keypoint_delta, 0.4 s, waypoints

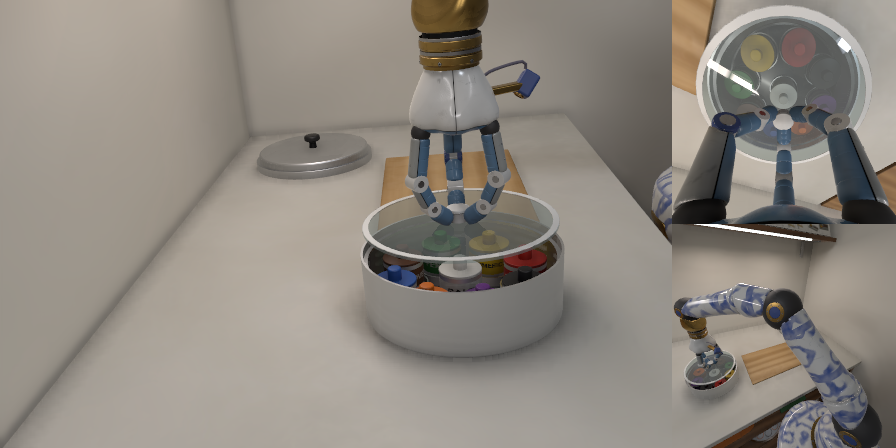R 99 272 697, 0 100 0, -9 0 -100, 15, tips 0 -17 146, 13 8 146, -13 7 146. Base. Camera 388, -4 37 93, 99 10 0

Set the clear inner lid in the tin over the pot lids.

R501522499498500487501500516t500520490i477485484m522484484 B500500500
